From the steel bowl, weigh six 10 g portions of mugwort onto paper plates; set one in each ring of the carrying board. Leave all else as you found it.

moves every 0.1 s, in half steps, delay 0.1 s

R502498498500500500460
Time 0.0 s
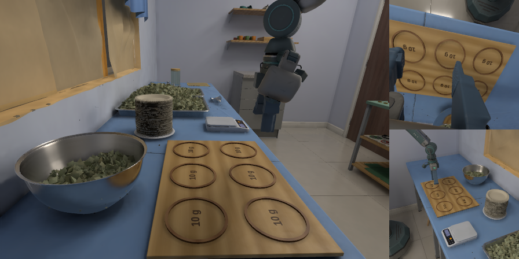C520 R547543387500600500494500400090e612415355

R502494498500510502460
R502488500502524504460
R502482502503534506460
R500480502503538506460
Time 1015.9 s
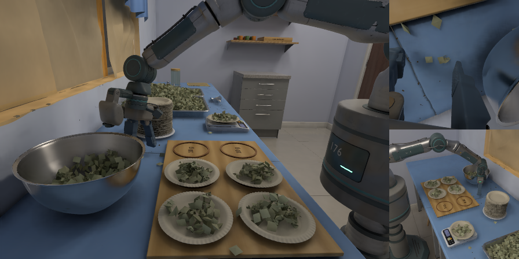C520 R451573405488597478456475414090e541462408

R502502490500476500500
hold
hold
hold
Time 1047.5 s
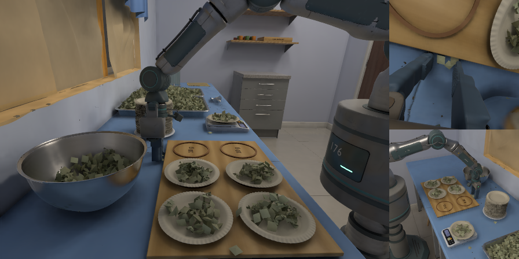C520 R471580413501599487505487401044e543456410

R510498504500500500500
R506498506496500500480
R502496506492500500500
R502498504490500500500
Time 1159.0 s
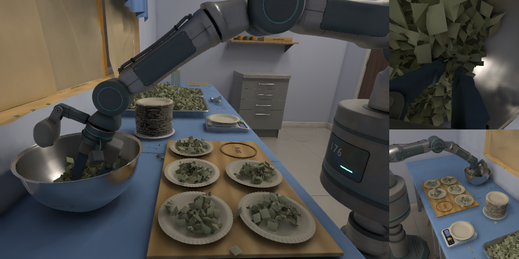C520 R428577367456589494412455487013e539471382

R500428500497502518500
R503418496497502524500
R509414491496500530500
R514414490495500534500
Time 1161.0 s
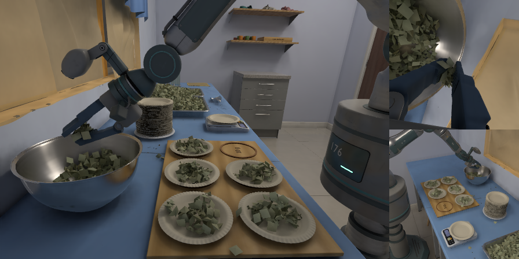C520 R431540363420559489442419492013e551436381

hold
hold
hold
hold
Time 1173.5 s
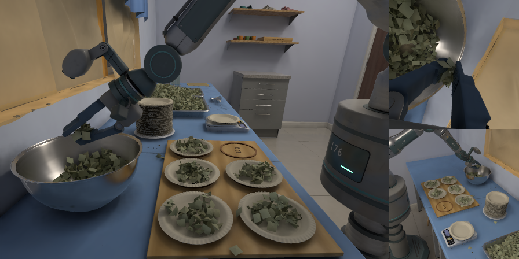C520 R431540365420559489442419492013e551436381

R510482562500510500500
R513478580500512500500
R518474590500512500500
R521472598500512500500
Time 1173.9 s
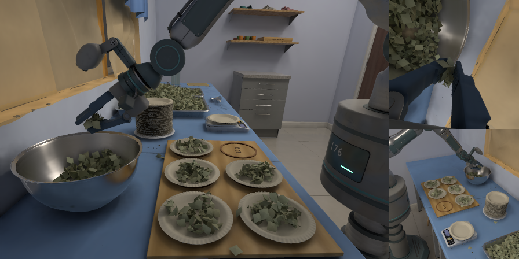C520 R433537377419559494441419496013e552432386

R525474597500514500500
R527474595500514500500
R527474594500514500500
R529474596500514500500
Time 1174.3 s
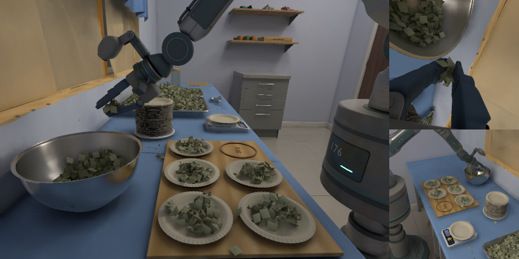C520 R438532397419559501441419501013e556426394

R533478595500514500500
R536482592502516500500
R538486591502516500500
R540490592502516500500
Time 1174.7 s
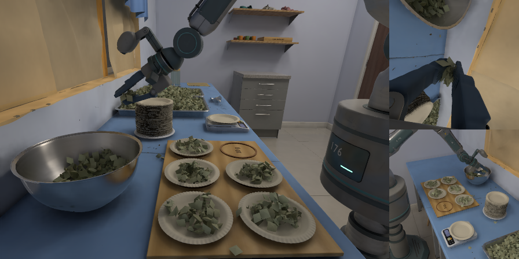C520 R444528415420559509442419507013e560421402

R545492593500514500500
R547496590500514500500
R549498588500516500500
R551498587502516500500
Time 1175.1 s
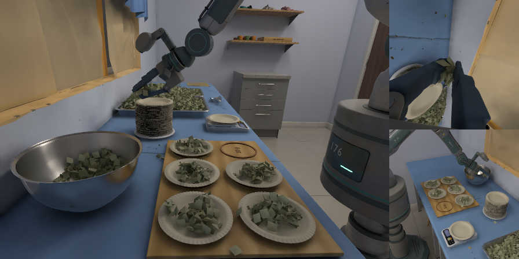C520 R452528434421559517442419513013e564418409

R553496586502516500500
R556496584500516500500
R557496581500516500500
R559496580500516500500
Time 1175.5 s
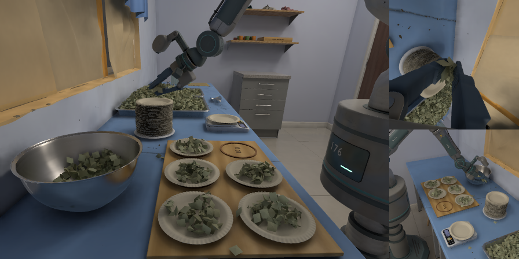C520 R463528451423559525444419519013e568415416

R563496577502516499500
R566498577502516499500
R568496576502516499500
R570496574500516500500
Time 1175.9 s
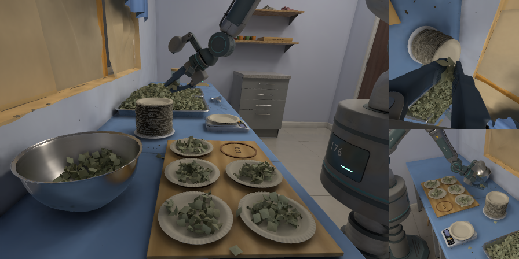C520 R475528467426559533446419524013e573413422

R571496570500516500500
R573502568500516500500
R575508566502516499500
R575516563502518499500
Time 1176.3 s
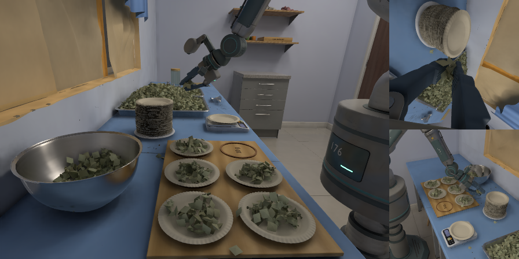C520 R489528482430559541449419530013e579411429

R576526559500518500500
R574536554500516500500
R573546552500514500500
R572552547502514499500
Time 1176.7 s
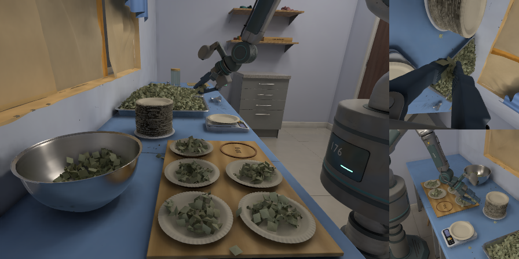C520 R503534494435559548453419535013e582412435

R571554543502514499500
R572554542502514499500
R573554540500516500500
R574556536500516500500
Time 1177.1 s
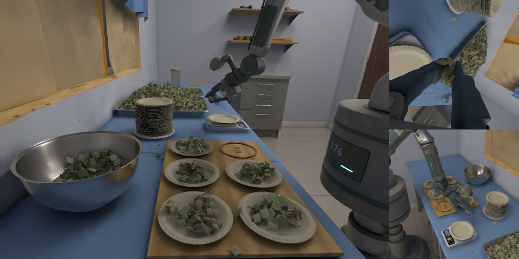C520 R517546503440559554456419539013e582418445

R571556532500514500500
R559560526500510500500
R541560518499508499500
R523544505490504490500
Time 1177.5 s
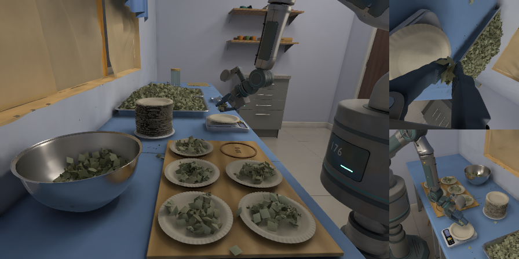C520 R530558509444559559460419543013e582426454

R511522500479502478504
R507504495473500473500
R503502494469500472517
R499498499469500472500
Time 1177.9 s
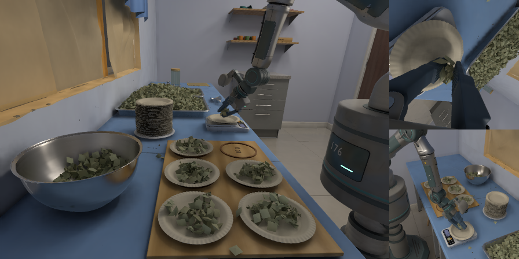C520 R532563510454574550450432554023e583427455

R490492505469500475518
R486490512471500476500
R488494519473502476520
R484502523473500473500
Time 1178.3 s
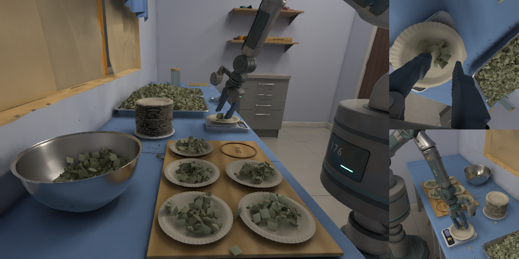C520 R530563512469589533440455566052e584424454

R481510524472500475500
R482508516479500481500
hold
R501498496499500499500
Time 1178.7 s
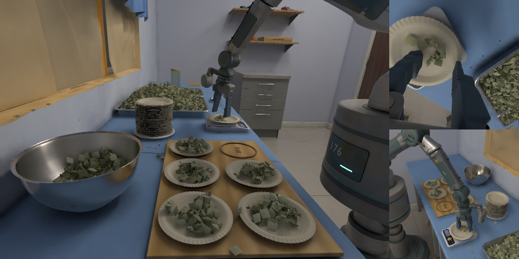C520 R526565516484597518434476572064e581431457

R504496496
hold
hold
hold
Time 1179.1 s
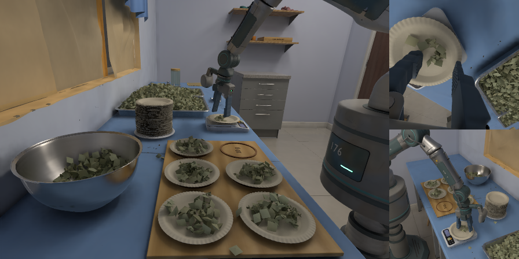C520 R526565516484597518435476572064e581432458

hold
hold
R501498496
hold
hold
R501496499
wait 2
R508476491500500500483
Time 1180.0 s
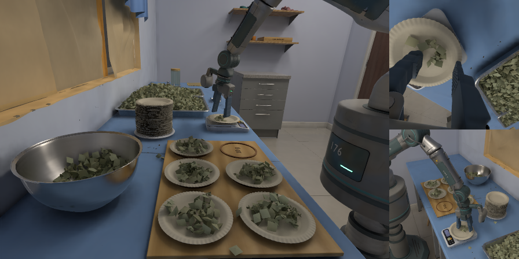C520 R526565516484597518435476572064e581432457

R516456479500498500469
R518446462
R517458445500494500484
R514476423499492499500
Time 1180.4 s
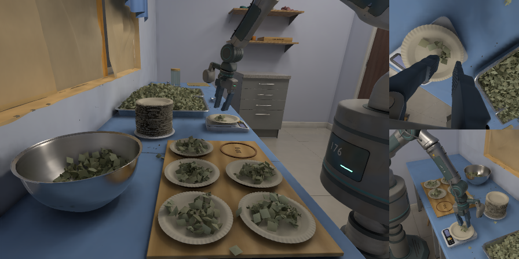C520 R528557511484597518434475571032e583425454

R512492405499488499497
R512502395499488499500
R516502394499488499500
R520502396499488499500
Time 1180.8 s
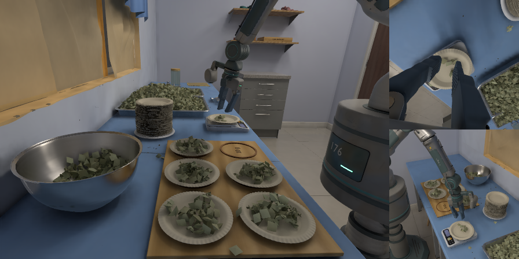C520 R531556492483597517428476566029e584417446

R525502396499486499496
R530502397497486500500
R530502405497488500500
R522500437499492498500
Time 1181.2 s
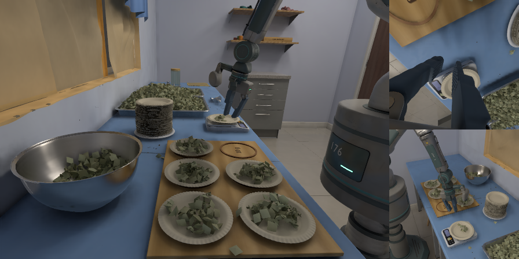C520 R536557472482597514423477559025e584411437

R509500473499496498500
R502498496
hold
hold
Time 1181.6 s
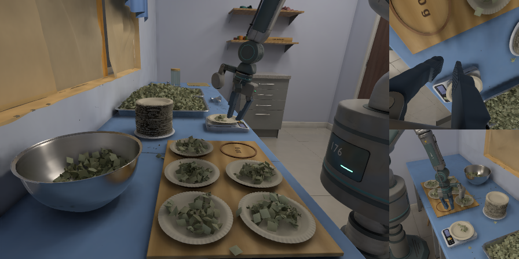C520 R537557467482597514421477557025e584409434

R457490482501492502500
R414484466501484502500
R388482452502478503500
R392482449502478503500
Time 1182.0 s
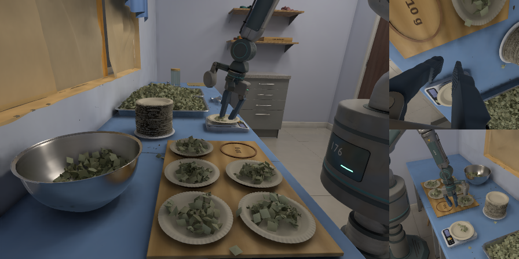C520 R526556463481597513417477551025e581410431

R396480444500480504500
R397480438500480504500
R400482432500480504500
R402482429500480504500
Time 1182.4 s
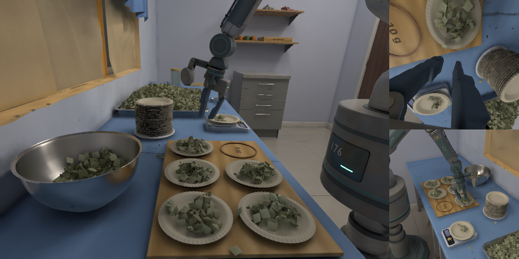C520 R505553451477597511411475539025e573413424

R407482424500480504500
R412484422501480504500
R414482418501480504500
R417484415499482504500
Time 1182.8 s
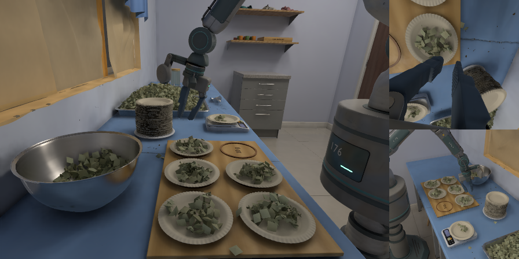C520 R487550436474596508407473526025e567417415

R420482410500482506500
R424484407499482506500
R427482405501482504500
R432484402499482504500
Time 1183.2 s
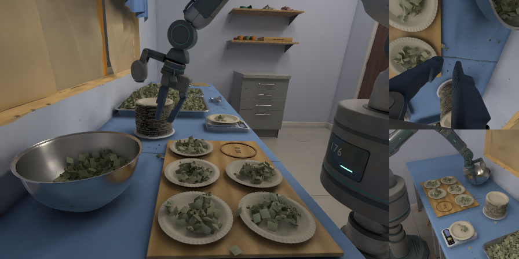C520 R470547418471596505405471514025e561421407

R435484398499482504500
R438484396498482504500
R441484394500484504500
R447484395500484504500
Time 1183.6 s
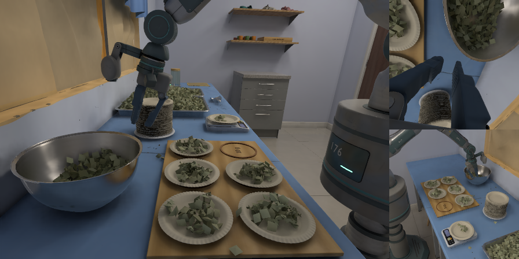C520 R457544398469595501405469503025e556427397

R449484393498484504500
R454484392498482504500
R458486389498482504500
R463486393500484504500
